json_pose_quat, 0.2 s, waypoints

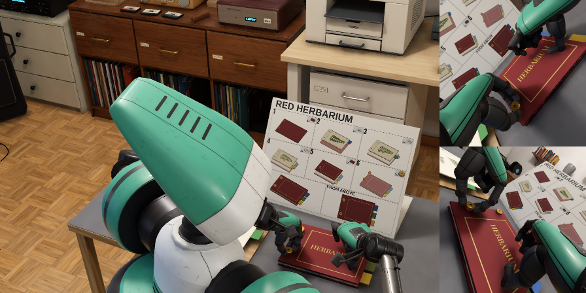R 503 100 26, 10 32 -94, 28 90 34, 30, tips 16 16 107, 16 78 108, 6 44 74, -10 40 66, -21 39 60. L 397 186 36, 0 -2 -100, -99 -17 0, 14, tips 15 -33 123, 24 -61 125, 6 -61 125, -10 -42 56, -22 -42 51. Base. Camera -330 -687 1131, 44 70 -56, 82 -57 -7
{"right": {"position": [0.503, 0.100, 0.026], "rotation": [0.026, 0.149, 0.974, 0.170], "gripper": 0.030, "thumb": [0.016, 0.016, 0.107], "index": [0.016, 0.078, 0.108], "middle": [0.006, 0.044, 0.074], "ring": [-0.010, 0.040, 0.066], "little": [-0.021, 0.039, 0.060]}, "left": {"position": [0.397, 0.186, 0.036], "rotation": [0.005, 0.764, -0.645, 0.006], "gripper": 0.014, "thumb": [0.015, -0.033, 0.123], "index": [0.024, -0.061, 0.125], "middle": [0.006, -0.061, 0.125], "ring": [-0.010, -0.042, 0.056], "little": [-0.022, -0.042, 0.051]}, "base": [0.000, 0.000, 0.000]}

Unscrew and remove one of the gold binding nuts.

{"right": {"position": [0.503, 0.100, 0.021], "rotation": [0.024, 0.149, 0.973, 0.175], "thumb": [0.016, 0.015, 0.107], "middle": [0.006, 0.044, 0.075], "little": [-0.021, 0.039, 0.059]}, "left": {"position": [0.398, 0.185, 0.035], "rotation": [0.001, 0.853, -0.522, 0.002], "gripper": 0.000, "thumb": [0.018, -0.048, 0.118], "index": [0.022, -0.053, 0.122], "middle": [0.006, -0.053, 0.121], "little": [-0.021, -0.041, 0.052]}}
